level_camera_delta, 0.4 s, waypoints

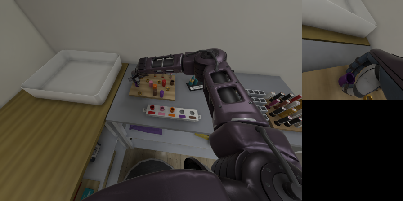R -91 485 486, 0 100 0, -53 0 85, 20, tips 12 20 105, 20 52 106, 6 53 106, -9 34 56, -18 32 50. Head -14 54. Camera 528, 0 81 58, 100 0 0

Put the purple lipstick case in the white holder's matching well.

R500497500500500500483t501512497i499496498m499495498r500500497l501500498
